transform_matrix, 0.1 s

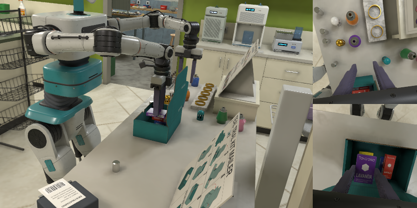R 464 -16 915, 0 0 -100, 3 100 0, 56. L 518 269 984, 0 0 -100, 100 -3 0, 49. Base. Camera 764 -1118 1415, -25 89 -38, 95 30 8
right matrix: -1.000 0.029 0.002 0.464 0.029 1.000 0.001 -0.016 -0.002 0.001 -1.000 0.915; gripper: 0.056
left matrix: 0.028 1.000 0.004 0.518 1.000 -0.028 0.000 0.269 0.001 0.004 -1.000 0.984; gripper: 0.049
base: 0.000 0.000 0.000

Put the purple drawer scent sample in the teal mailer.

right matrix: -1.000 0.031 0.002 0.464 0.031 1.000 0.001 -0.017 -0.002 0.001 -1.000 0.912; gripper: 0.045
left matrix: 0.028 1.000 0.004 0.518 1.000 -0.028 0.000 0.269 0.000 0.004 -1.000 0.984
